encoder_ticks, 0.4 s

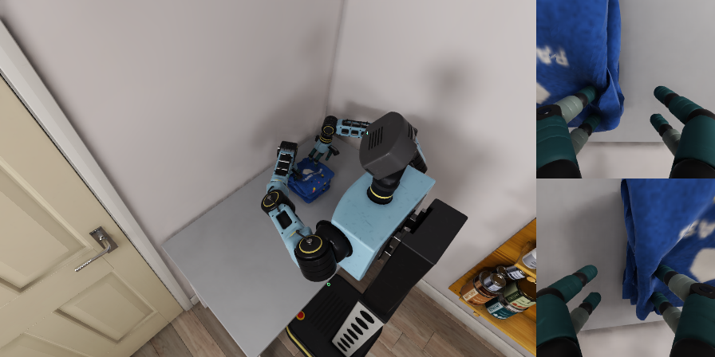R joints 42 62 -52 97 70 -81 -57, 482 -337 82, 8 6 -99, 9 99 7, 62, tips 18 -39 131, 19 39 131, -19 39 131, -19 -39 131. L joints 63 -15 -72 46 53 -83 -38, 503 -126 82, 7 -8 -99, 11 99 -7, 61, tips 19 39 132, 19 -38 131, -19 -39 131, -19 39 131. Torso joints 741. Base. Camera -90 547 1146, 47 -44 -76, -69 -72 -2
2523,2757,1461,3151,2844,1130,1404,62,18,-39,131,19,39,131,-19,39,131,-19,-39,131,2770,1872,1233,2575,2653,1099,1615,61,19,39,132,19,-38,131,-19,-39,131,-19,39,131,741,0,0,2048

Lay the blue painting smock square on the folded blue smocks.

2524,2764,1461,3146,2839,1126,1399,62,18,-39,131,19,39,131,-19,39,131,-19,-40,131,2769,1889,1230,2596,2651,1082,1618,62,19,39,132,19,-39,131,-19,-39,131,-19,39,131,741,0,0,2048
